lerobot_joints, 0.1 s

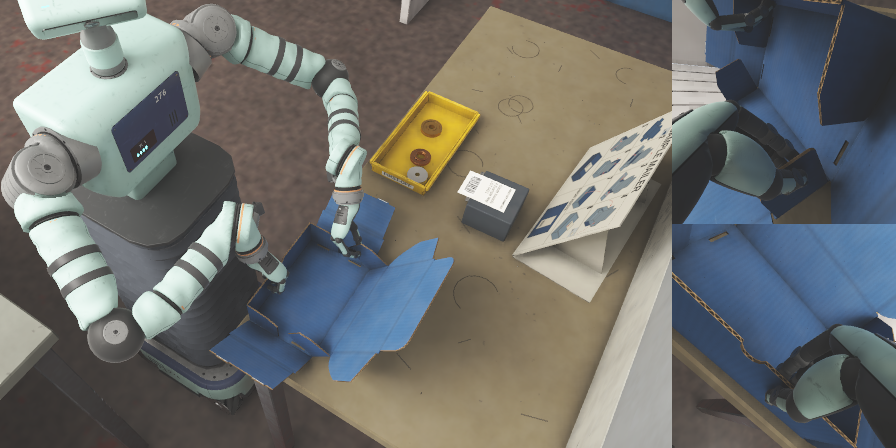R joints 59 39 -67 119 82 -115 126, 382 -66 951, -25 0 -97, 97 -3 -25, 0, tips 12 35 103, 17 44 104, 2 46 104. L joints 45 42 -46 104 77 -68 -26, 501 93 965, 50 8 -86, 1 99 10, 5, tips 13 -29 105, 17 -47 106, 4 -47 106. Torso joints 329. Base. Camera 816 -519 2063, -29 48 -83, 85 52 0
{"right_j1.pos": 58.9, "right_j2.pos": 38.8, "right_j3.pos": -67.1, "right_j4.pos": 119.1, "right_j5.pos": 82.0, "right_j6.pos": -115.2, "right_j7.pos": 125.6, "right_grip.pos": 0, "right_thumb_x.pos": 12.2, "right_thumb_y.pos": 35.2, "right_thumb_z.pos": 102.9, "right_index_x.pos": 17.4, "right_index_y.pos": 44.4, "right_index_z.pos": 103.9, "right_middle_x.pos": 2.0, "right_middle_y.pos": 46.1, "right_middle_z.pos": 103.7, "left_j1.pos": 45.3, "left_j2.pos": 42.3, "left_j3.pos": -45.6, "left_j4.pos": 103.8, "left_j5.pos": 76.5, "left_j6.pos": -68.3, "left_j7.pos": -26.1, "left_grip.pos": 7, "left_thumb_x.pos": 13.1, "left_thumb_y.pos": -29.3, "left_thumb_z.pos": 104.7, "left_index_x.pos": 17.3, "left_index_y.pos": -47.2, "left_index_z.pos": 105.9, "left_middle_x.pos": 3.5, "left_middle_y.pos": -47.3, "left_middle_z.pos": 105.8, "t1.pos": 328.9, "forward.pos": 0.0, "left.pos": 0.0, "turn_left.pos": 0.0}

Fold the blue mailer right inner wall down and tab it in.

{"right_j1.pos": 58.4, "right_j2.pos": 38.6, "right_j3.pos": -67.3, "right_j4.pos": 118.7, "right_j5.pos": 81.5, "right_j6.pos": -114.7, "right_j7.pos": 125.3, "right_grip.pos": 0, "right_thumb_x.pos": 18.2, "right_thumb_y.pos": 68.0, "right_thumb_z.pos": 81.2, "right_index_x.pos": 15.9, "right_index_y.pos": 23.3, "right_index_z.pos": 91.2, "right_middle_x.pos": 4.1, "right_middle_y.pos": 35.6, "right_middle_z.pos": 98.1, "left_j1.pos": 45.4, "left_j2.pos": 42.3, "left_j3.pos": -45.6, "left_j4.pos": 103.6, "left_j5.pos": 76.6, "left_j6.pos": -68.3, "left_j7.pos": -26.2, "left_grip.pos": 0, "left_thumb_x.pos": 13.1, "left_thumb_y.pos": -34.2, "left_thumb_z.pos": 104.7, "left_index_x.pos": 17.3, "left_index_y.pos": -41.9, "left_index_z.pos": 105.8, "left_middle_x.pos": 3.5, "left_middle_y.pos": -41.3, "left_middle_z.pos": 105.8, "t1.pos": 328.6, "forward.pos": 0.0, "left.pos": 0.0, "turn_left.pos": 0.0}
